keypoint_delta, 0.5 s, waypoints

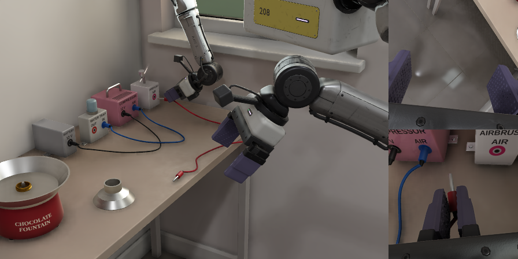R -95 687 1834, -81 54 24, 29 0 96, 12. L 56 436 865, -61 79 4, -17 -18 97, 94. Base. Camera 769, -1 41 91, 100 2 0

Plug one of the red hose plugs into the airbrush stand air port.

R469514535517500556519500529 L500500500 B500500500
